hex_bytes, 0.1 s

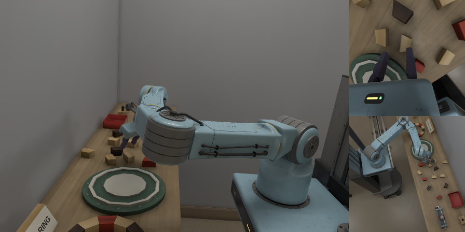R -117 386 914, -34 90 26, 60 0 80, 40. Camera 1315, 2 29 96, 100 -8 0

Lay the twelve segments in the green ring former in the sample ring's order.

7E78067F57B2855884709
